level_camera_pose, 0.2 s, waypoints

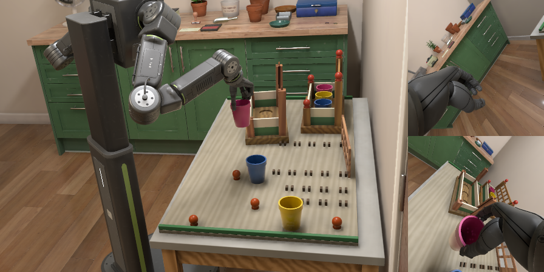R 58 653 1622, -1 100 0, 54 1 84, 63, tips 14 1 105, 18 79 106, 3 75 105, -8 34 55, -18 33 50. L -406 661 2311, -2 100 2, -53 1 -85, 16, tips 12 -25 105, 20 -53 106, 5 -54 105, -8 -34 56, -18 -33 50. Base. Camera 910, -4 43 90, 99 10 0
R515663655499600500554501584063t500500500i500500500m500500500r500500500l500500500 L399665828498600502447501415016t500500500i500500500m500500500r500500500l500500500 B500500500

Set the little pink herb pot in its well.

R519663671499600501535500594048t499508501m500492499 L399665828498600502447501415015m499500500
